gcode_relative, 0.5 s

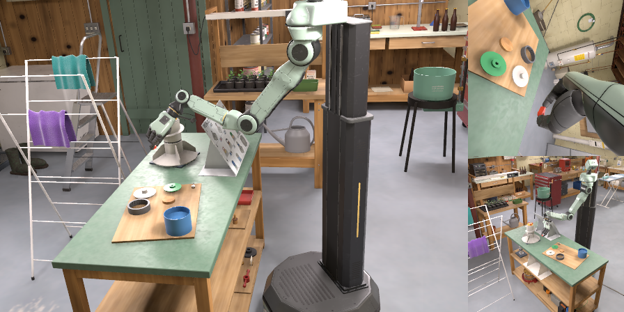R 690 -356 188, 42 -38 -83, 68 74 0, 10, tips 20 35 149, 21 76 150, 9 53 79, -13 51 69. Base. Camera 888 1737 982, -25 -89 -39, -95 30 -7

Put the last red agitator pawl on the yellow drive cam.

G91 G1 X-26.6 Y-112.2 Z64.6 A-0.1 B-0.2 C-3.1 S0.0
M100 (thumb) 1.9 -0.4 0.5
